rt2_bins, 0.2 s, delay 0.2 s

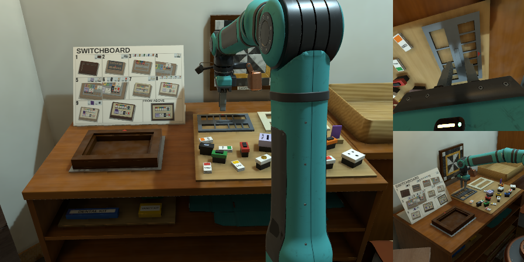R 721 186 859, 0 0 -100, 99 16 0, 28. Camera -379 145 1318, 88 11 -46, 12 -99 -1

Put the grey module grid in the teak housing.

0 127 124 111 128 128 126 190
